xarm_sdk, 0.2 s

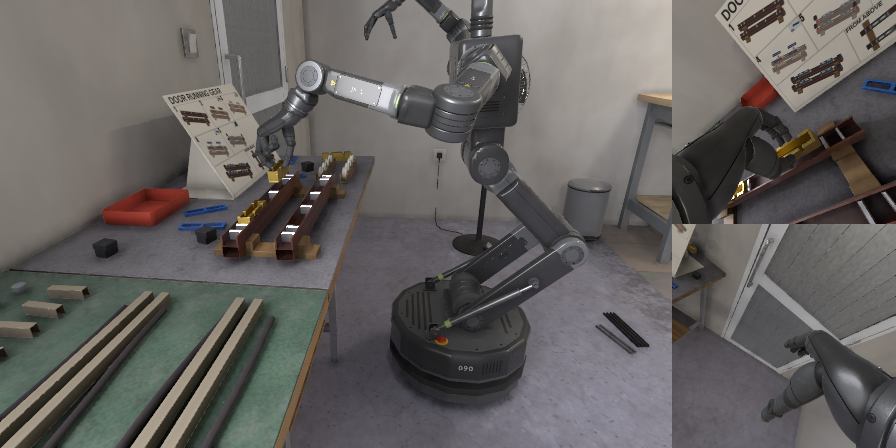R 339 -499 1258, 0 0 -100, 100 0 0, 96, tips 15 -12 123, 21 106 124, 4 106 125, -13 107 122, -28 104 102. L 531 456 955, 1 0 -100, -100 0 -1, 19, tips 15 -30 124, 24 -64 125, 6 -64 126, -10 -43 56, -22 -42 51. Base. Camera 232 1396 1196, 16 -91 -38, -99 -16 -3
right.set_servo_cartesian([339.4, -498.5, 1257.8, 179.8, -0.1, 90.0])
right.set_gripper_position(850)
right.move_thumb(14.9, -12.0, 123.1)
right.move_index(21.1, 105.6, 124.2)
right.move_middle(3.9, 106.3, 125.3)
right.move_ring(-12.5, 106.7, 121.6)
right.move_little(-28.1, 104.4, 102.2)
left.set_servo_cartesian([531.2, 455.7, 954.9, -179.7, 0.0, -90.1])
left.set_gripper_position(168)
left.move_thumb(14.8, -29.7, 124.3)
left.move_index(23.9, -63.7, 125.3)
left.move_middle(6.5, -63.8, 125.5)
left.move_ring(-10.3, -43.2, 55.5)
left.move_little(-21.9, -41.7, 50.7)
base.move(0.0, 0.0, 0.0)

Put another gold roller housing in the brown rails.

right.set_servo_cartesian([339.7, -498.7, 1257.6, 179.8, 0.0, 90.0])
left.set_servo_cartesian([527.0, 457.7, 945.4, -180.1, -0.3, -90.7])
left.set_gripper_position(38)
left.move_thumb(17.1, -50.2, 117.6)
left.move_index(22.6, -54.3, 122.0)
left.move_middle(5.4, -52.3, 120.4)
left.move_ring(-10.1, -42.7, 55.6)
left.move_little(-21.5, -41.7, 50.7)
